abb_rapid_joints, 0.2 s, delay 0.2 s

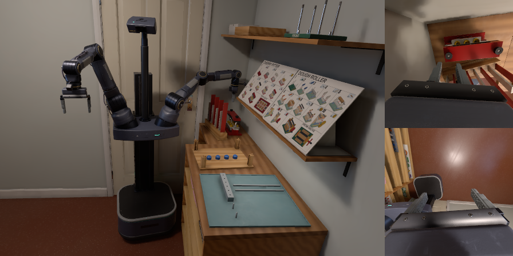R joints -11 1 -29 93 -19 81 -16, 362 -399 350, 0 0 -100, 0 -100 0, 110. L joints -48 -50 -100 35 -57 97 -25, -129 766 256, 0 0 -100, 93 -37 0, 34. Torso joints 574. Base. Camera 1693 -185 772, -88 29 -37, 29 96 7
T_ROB_R: MoveAbsJ [-10.9,0.9,-28.7,92.6,-18.8,80.8,-15.7], vmax, fine, tool0;
T_ROB_R: g_MoveTo 110.0;
T_ROB_L: MoveAbsJ [-47.8,-50.0,-100.2,34.9,-56.5,96.7,-24.5], vmax, fine, tool0;
T_ROB_L: g_MoveTo 34.5;
Set_torso [574.3];
Set_base [0.0,0.0,0.0];

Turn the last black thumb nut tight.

T_ROB_L: MoveAbsJ [-48.7,-49.2,-100.3,32.5,-56.6,98.8,-25.5], vmax, fine, tool0;
